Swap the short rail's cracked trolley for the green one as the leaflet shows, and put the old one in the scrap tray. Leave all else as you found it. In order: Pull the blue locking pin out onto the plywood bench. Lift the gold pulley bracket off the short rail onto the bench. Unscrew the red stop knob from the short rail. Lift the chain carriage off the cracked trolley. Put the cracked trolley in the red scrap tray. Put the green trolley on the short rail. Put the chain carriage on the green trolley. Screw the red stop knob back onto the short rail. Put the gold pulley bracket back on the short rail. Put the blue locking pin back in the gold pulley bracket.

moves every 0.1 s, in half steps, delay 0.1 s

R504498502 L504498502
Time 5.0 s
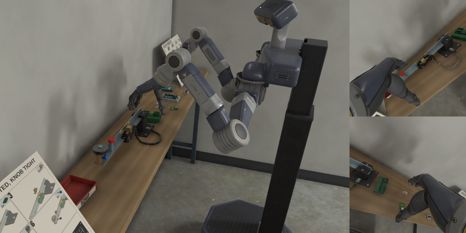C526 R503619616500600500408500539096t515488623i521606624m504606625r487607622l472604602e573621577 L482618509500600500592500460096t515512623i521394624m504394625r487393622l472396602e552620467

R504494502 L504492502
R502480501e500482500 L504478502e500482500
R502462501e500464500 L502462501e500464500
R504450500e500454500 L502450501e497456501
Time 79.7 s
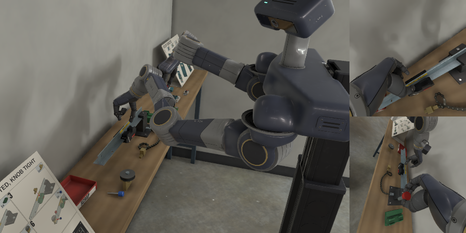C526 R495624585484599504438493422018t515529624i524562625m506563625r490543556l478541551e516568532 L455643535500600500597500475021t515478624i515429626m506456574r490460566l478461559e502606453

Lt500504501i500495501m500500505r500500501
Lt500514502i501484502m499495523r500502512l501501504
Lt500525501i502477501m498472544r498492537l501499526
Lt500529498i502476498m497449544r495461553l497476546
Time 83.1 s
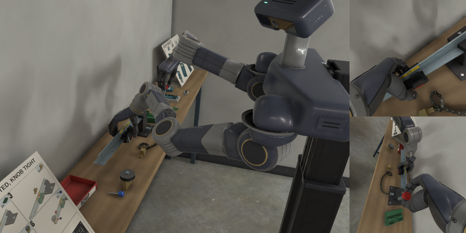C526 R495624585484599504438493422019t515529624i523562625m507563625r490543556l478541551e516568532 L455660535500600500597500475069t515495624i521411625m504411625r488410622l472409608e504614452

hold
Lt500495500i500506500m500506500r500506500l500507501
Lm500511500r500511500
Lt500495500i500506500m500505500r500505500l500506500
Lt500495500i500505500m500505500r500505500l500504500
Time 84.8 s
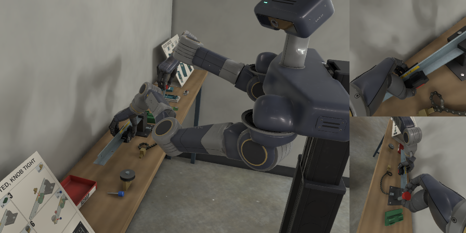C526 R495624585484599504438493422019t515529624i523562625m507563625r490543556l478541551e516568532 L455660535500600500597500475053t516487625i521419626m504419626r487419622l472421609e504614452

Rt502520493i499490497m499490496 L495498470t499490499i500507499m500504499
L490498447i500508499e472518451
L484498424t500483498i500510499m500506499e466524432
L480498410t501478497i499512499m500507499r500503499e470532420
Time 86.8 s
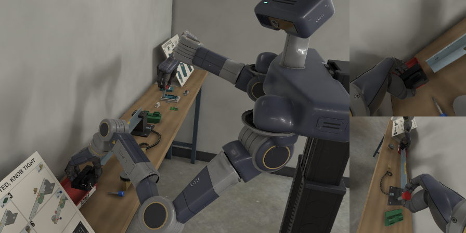C526 R495624585484599504438493422019t515529624i524562625m506564625r490543556l478541551e517568532 L433661459500600501596500474053t515488625i521420625m504420626r488420622l473422609e500634389

L446506482500506500500
L458504485500504500500
L473500490
L487500495502502501500
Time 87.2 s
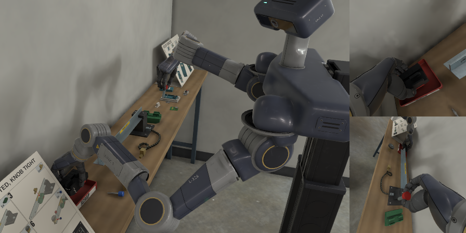C526 R495624585484599504438493422019t515529624i524562625m506563625r490543556l478541551e517568532 L422662455500600500595500470053t515488625i521420625m504420626r488420622l473422609e498631389

L495498497
hold
L501498498499500502500
Lt501482497l499501500
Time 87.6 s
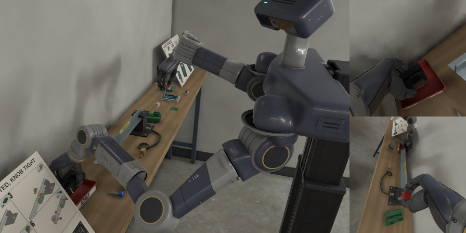C526 R495624585484599504438493422019t515529624i524562625m506564625r490543556l478541551e517568532 L421662455500600501595500469053t515488625i521420625m504420626r488420622l473422609e497631390

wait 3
Lt500481498l500501500
L503498499
hold
hold
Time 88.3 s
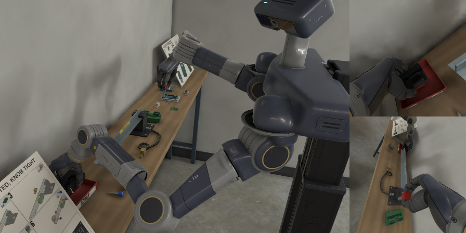C526 R495624585484599504438493422019t515529624i524562625m506563625r490543556l478541551e517568532 L421663455500600500595500469053t516488625i521420625m504420626r488420622l472422609e498631390

L504516500
L504534500e504508502
L504540500501500498500
L503534499t499482498m501506499l501501500
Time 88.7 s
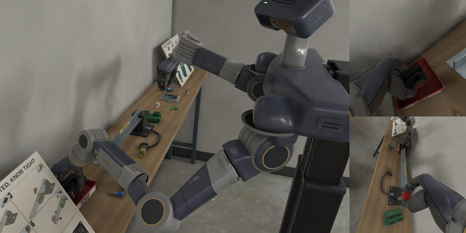C526 R495624585484599504438493422019t515529624i524562625m506563625r490543556l478541551e517568532 L421668455500600500595500469053t516488625i521420625m504420626r488420622l472422609e498632390

L502524501500500500500
L503516499
hold
hold
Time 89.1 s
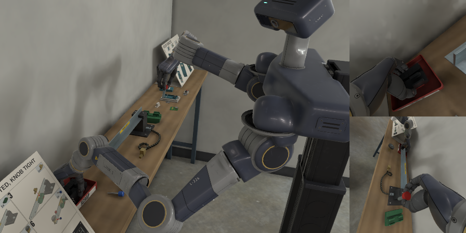C526 R495624585484599504438493422019t515529624i524562625m506563625r490543556l478541551e517568532 L421673455501600501595500469053t515488625i521420625m505420626r488420622l473422609e500634390

hold
Lt499486498i500507499m500504499r500502500
Lt500495500i500502500m500501500r500501500
Lt500501500i500499500m500499500r500499500l500499500
L503498499t500502500i500498500m500498500r500497500l500497500
Lt500503500i500497500m500496500r500496500l500496500
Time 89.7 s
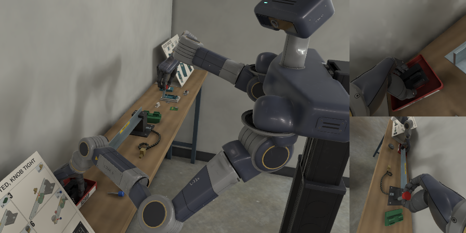C526 R495624585484599504438493422019t515529624i524562625m506563625r490543556l478541551e517568532 L421673455500600500595500469056t515490625i521419626m505419626r488419622l473422609e500634390

Lt500504500i500496500m500496500r500495500l500495500
Lt500503500i500496500m500496500r500496500l500492500
Lt500501500i500497500l500495500
R501498494 L501494498
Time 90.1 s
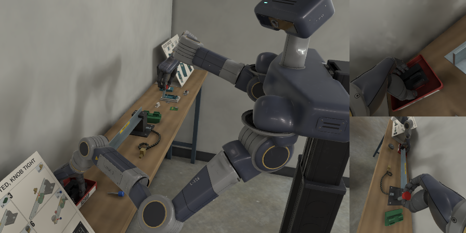C526 R495624585484599504438493422019t515529624i524562625m506563625r490543556l478541551e517568532 L421673455500600501595500469064t515494625i521414625m505414626r488414622l472413609e500634390

R503496470 L501472498l500499500
R505492444e491484450 L503448499t500504500i500495500m499495500r500495500l500496500
R505490430 L508434498t500506500i500493500m499493500r500492500l500494499
R505490430 L514428496500498500500
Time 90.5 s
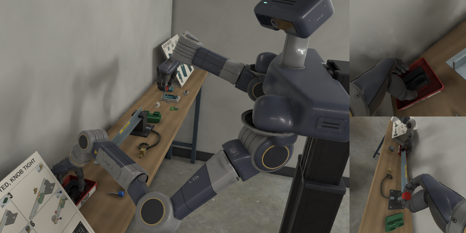C526 R495623575484599504438493422019t515529624i524562625m506563625r490543556l478541551e515565522 L421663455500600501595500469072t515496625i521410626m504410626r487409622l472409609e498631390

R504490432 L524424493500490500500l500496499e485472494
R504490432 L533424493500482500500e485472494
R504490432 L531444494500478500500
R506492433 L524466493500478500500
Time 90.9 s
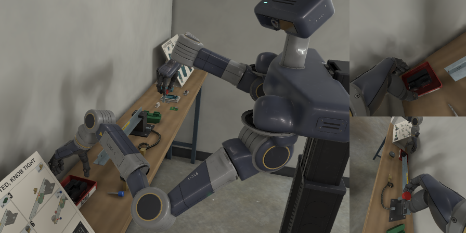C526 R496621562484599504438493422019t515529624i524562625m506563625r490543556l478541551e514563511 L426650454500600501598500478077t515499625i521407626m504407626r487406622l473407608e496627388

R504492434e501508435 L522476493498476499500
R504492434e503514436 L522474493498472499500
R505492439e502520440 L523474492500468500500
R505492448e502524449 L523476492500468500500
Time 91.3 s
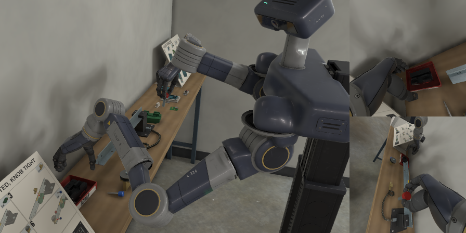C526 R496620546484599505438493422019t515529624i524562625m506563625r490543556l478541551e515565493 L431643452500600501600500502077t515499625i521407626m504407626r487406622l473407608e494625390

R504494463 L524478493498470499500
R503498477 L522480493498472499500
L515484497500480500500
L510490498500488500500
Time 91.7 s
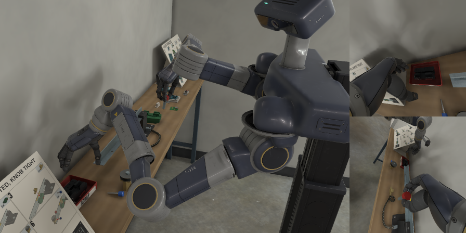C526 R497619540484599504438493422019t515529624i524562625m506563625r490543556l478541551e516567488 L435640451500600500598500520077t515499625i521407626m504407626r487406622l473407608e493624393

hold
R503498499 L503498499
R503498499499500502500 L503498499
hold
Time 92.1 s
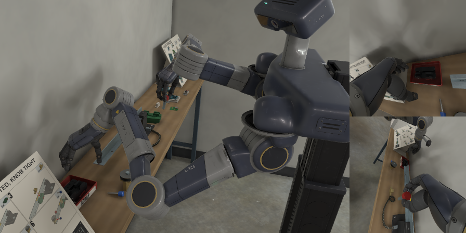C526 R496619540484599504438493422019t515529624i524562625m506563625r490543556l478541551e516567488 L436639451500600500597500524077t515499625i521407626m504407626r487406622l473407608e492623394

hold
B500497500
B500493500
L504498502500498500500 B500488500
